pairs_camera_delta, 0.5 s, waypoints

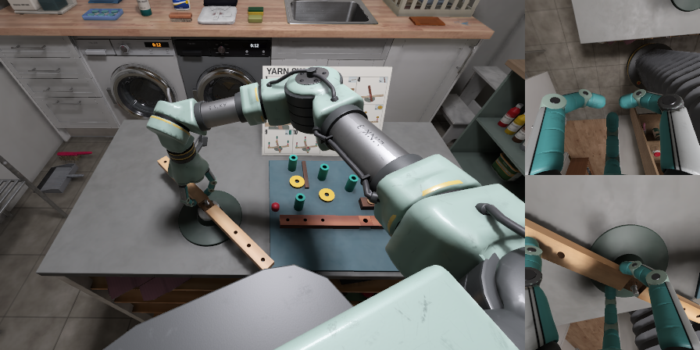R -175 52 681, 2 65 76, 70 53 -48, 85, tips 0 -106 133, 21 8 149, -21 8 149. L -434 120 332, 0 64 77, 91 -33 27, 22, tips 0 19 133, 17 -10 133, -16 -10 133. Base. Head -24 50. Camera 627, 0 -64 -77

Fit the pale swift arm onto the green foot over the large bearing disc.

R: position x=+0 y=+6 z=+7 grip=-15 thumb thumb_x=+0 thumb_y=+0 thumb_z=+0 index index_x=-16 index_y=-4 index_z=-6 middle middle_x=+15 middle_y=-3 middle_z=-5 | L: position x=+0 y=+0 z=+0 grip=+1 thumb thumb_x=+0 thumb_y=+1 thumb_z=+0 index index_x=+0 index_y=+0 index_z=+0 middle middle_x=+0 middle_y=-1 middle_z=+0 | base forward=+0 left=+0 turn_left=+0.0
